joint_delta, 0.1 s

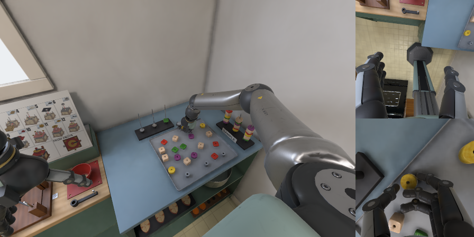R joints 81 46 -115 64 -41 -5 -115, 679 -451 21, 35 -9 -93, -66 -73 -17, 10, tips 0 -43 145, 23 13 147, 0 -15 123, -23 -20 110. L joints 138 34 -112 130 -69 34 -85, 389 132 365, 0 0 -100, 0 -100 0, 126, tips 0 76 145, 23 -74 147, 0 -74 147, -23 -74 147. Torso joints 844. Base. Head -32 42. Camera 127 -45 728, 63 -39 -67, -53 -85 0

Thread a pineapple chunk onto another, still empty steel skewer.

R500500500501500500500495t500507500i500500500m500500500r500500500 B500500500
